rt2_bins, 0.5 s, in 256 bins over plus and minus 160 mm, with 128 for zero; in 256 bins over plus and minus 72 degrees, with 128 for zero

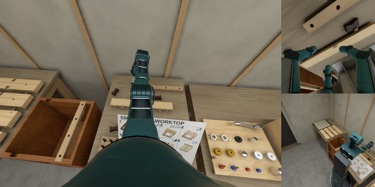R 643 -22 137, -29 -3 -96, -88 -38 28, 71, tips 0 -44 152, 38 22 152, -38 22 152. Base. Camera 102 -4 792, 58 -3 -82, -6 -100 0

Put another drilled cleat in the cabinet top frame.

0 150 38 119 127 113 99 132 128 128 128 128 128 128 128 128 128 128 128 128
